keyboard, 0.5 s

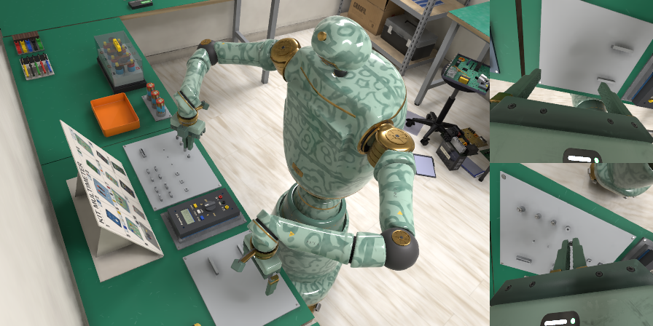R -116 1073 1058, 0 100 0, 91 0 -42, 7. L 117 1026 549, 0 100 0, -48 0 88, 110. Base. Camera 1953, 6 73 68, 100 -8 0

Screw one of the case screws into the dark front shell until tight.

R> d5 r22 s100 q10 x7
